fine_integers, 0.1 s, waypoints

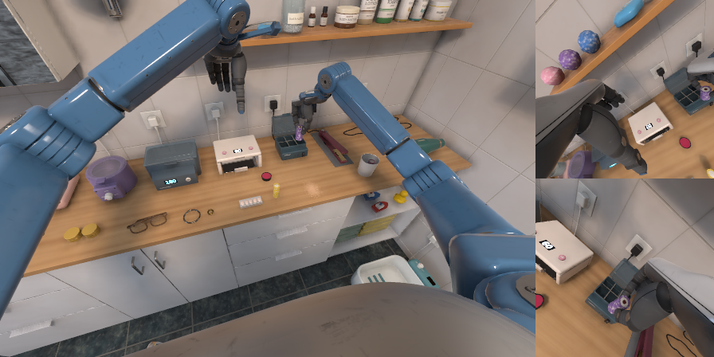R 881 -391 172, -3 1 -100, 99 17 -3, 14, tips 22 42 176, 22 90 177, 10 64 89, -14 60 79, -31 60 72. L 826 -118 374, 0 0 -100, -100 0 0, 136, tips 22 15 175, 30 -149 177, 6 -149 178, -18 -150 173, -40 -147 146. Camera 138 -26 691, 67 -20 -72, -28 -96 0
88054,-39084,17198,-20117,-23798,224,1365,2180,4178,17587,2218,8991,17737,954,6355,8920,-1388,6039,7928,-3134,5981,7224,82555,-11816,37356,-22224,22198,46,13630,2150,1549,17529,2990,-14855,17694,570,-14910,17789,-1772,-14986,17264,-3982,-14713,14580

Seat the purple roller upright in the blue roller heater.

91501,-37992,15198,-20925,-23408,10,0,2269,5283,17313,2345,8018,17476,947,6274,8964,-1408,5985,7969,-3086,5979,7227,82535,-11872,37359,-22229,22215,24,13630,2150,1549,17529,2990,-14855,17694,570,-14910,17789,-1772,-14986,17264,-3982,-14713,14580
